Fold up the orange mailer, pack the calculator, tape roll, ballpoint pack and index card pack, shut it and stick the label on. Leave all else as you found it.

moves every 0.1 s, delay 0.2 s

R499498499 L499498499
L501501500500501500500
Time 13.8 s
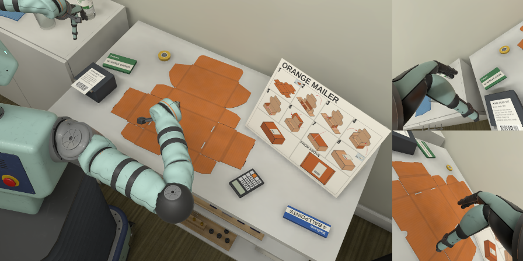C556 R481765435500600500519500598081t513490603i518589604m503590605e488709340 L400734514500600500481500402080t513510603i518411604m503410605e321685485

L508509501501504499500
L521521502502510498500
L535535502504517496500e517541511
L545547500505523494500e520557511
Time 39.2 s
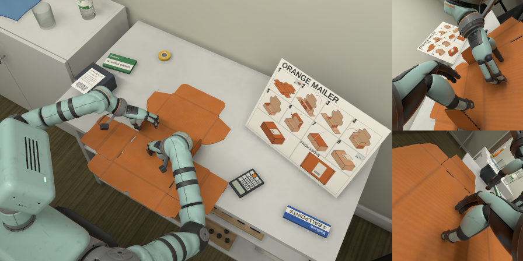C556 R467808425500600500424500566052t513506605i518571605m504571605e499777342 L455791445529596501404529500053t513493605i518428605m504428605e351769429

Rt500504500i500499500 L466511447500498494500e460527462
Rt500502500m500501500 L466512447500498494500e461527455
L468513450500497493500e462524447
Rt500501500i500500501 L470514453500495492500e463522438
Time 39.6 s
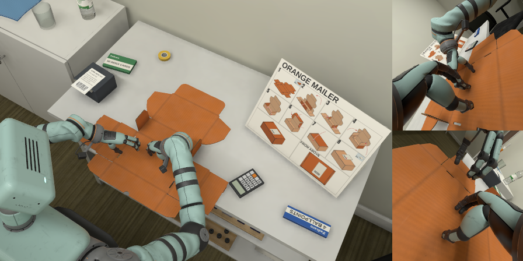C556 R467808425500600500424500566051t513507604i518571605m503571605e499777342 L440795423537593503407537496053t513494604i518428605m504428605e332780416

L475515463500492490500e467519430
L481517476501489489500e475514428
Ri500501500 L490523490502488488500e484507439
Rt500500501 L497528502503490486500e493504457
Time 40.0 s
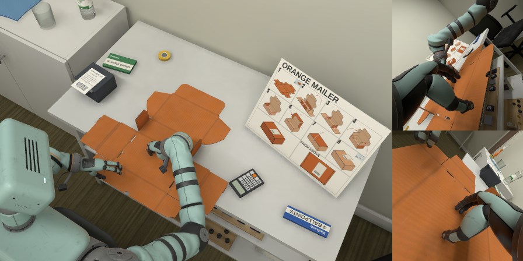C556 R467808425500600501424499566051t512508604i517571605m503571605e499777342 L427801403549587507414549488054t513494604i518428605m504428605e315789389

L504521510503494490500e503505483
L510508515
Rt501500500 L509501512
hold
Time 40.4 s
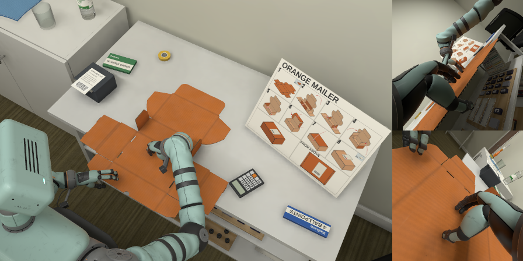C556 R467808425500600500425500566051t512508605i517571605m503572605e499777342 L426811403562577518426564479054t513494604i518428605m504428605e312792371

hold
hold
L501488500499500502500
L502477501499500504500
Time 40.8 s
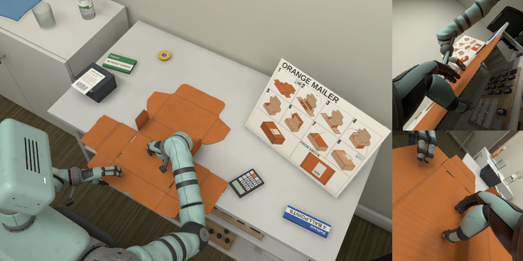C556 R467808425500600500424500565051t513508604i517571605m503572605e499777342 L428811406562577518426564479054t513494604i518428605m503428605e314793373

L505471503498499507500
L508468508497498510500
L512470514496497514500t499496501
L516474520494495516500t499495501
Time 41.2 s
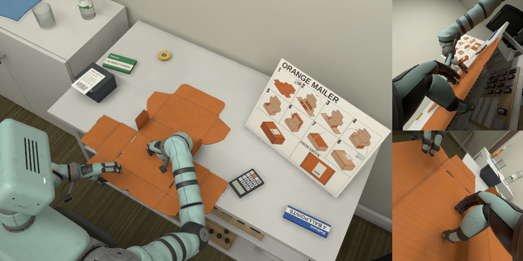C556 R467808425500600500424500565051t512508604i517571605m503572605e499777342 L429804407557580517423559477056t514497604i518428605m504428605e317794375

L519480525494493517500t499493501
L520487529494493518500
L520495531494493515500t498491500
L520502532495493512500t498491500
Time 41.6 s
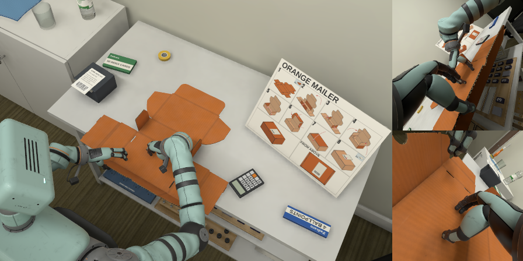C556 R467808425500600500424500565051t512508604i517571605m503572605e499777342 L434794415537592513414539467058t514498604i518428605m503428605e335798389

L517508529497495509500t497490500
L512509522498496505500
L498501504499495502500t497492500
L483492488501494500500t497492500
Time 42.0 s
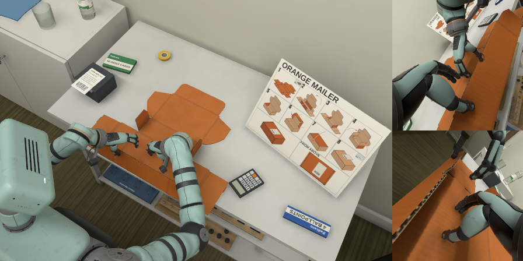C556 R467808425500600500424500566051t512508604i517571605m503572605e499777342 L442795428518598508412520457055t514495605i518428605m503428605e352795401

L470494481503494496500
L462502481505495492500t497499500i500498500m500498500
L462510489506494490500t498508500i500492500m500492500
L466516498507494490500t498514500i500490500m500490500
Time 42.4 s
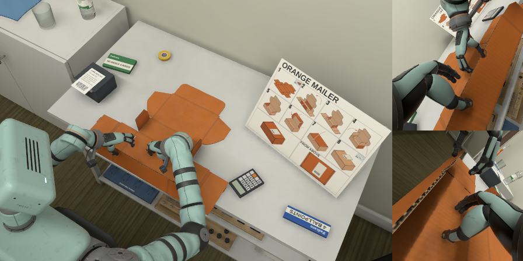C556 R467808425500600500424500565051t513508604i517571605m504572605e499777342 L436794425518598511416521450048t512489605i518428605m503428605e348797397

L473520507506494492500t500515500
L480519512505494494500t502510500
R501507499 L489512509503496496500
hold
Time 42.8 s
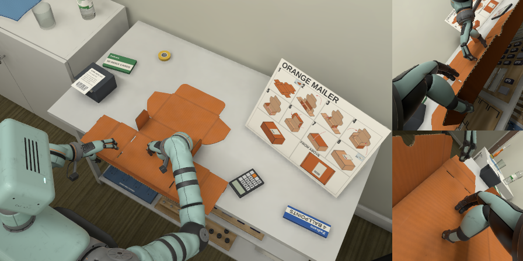C556 R467808425500600500424500566051t512508604i517571605m503572605e499777342 L421800424530593522425537445069t510500605i518418605m503419605e327797382

L500500500
hold
hold
hold
L505494511498500503500
